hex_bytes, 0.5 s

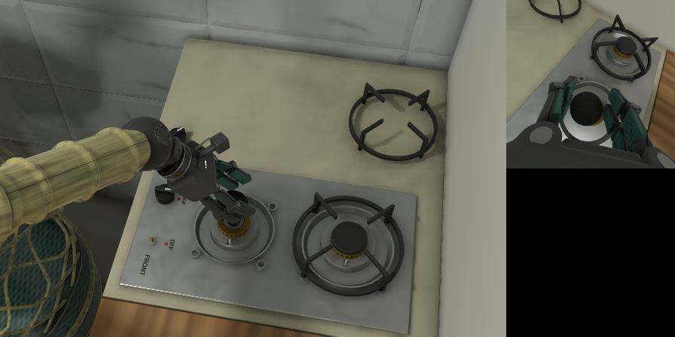R -32 1059 652, 61 79 7, 10 1 -100, 57. Camera 1156, 0 83 56, 100 0 0

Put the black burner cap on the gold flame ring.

7FD8B38367E1819813982
